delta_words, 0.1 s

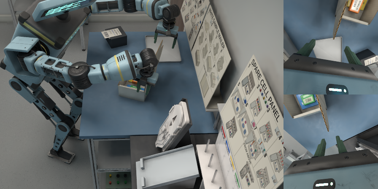R 40 1137 1135, -9 100 3, 95 10 -31, 34. L 164 1139 1522, -9 100 3, -95 -10 29, 96. Base. Camera 1318, 2 72 70, 100 -3 0

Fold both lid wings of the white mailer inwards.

R right 0 L right 0 close 40 B500500500
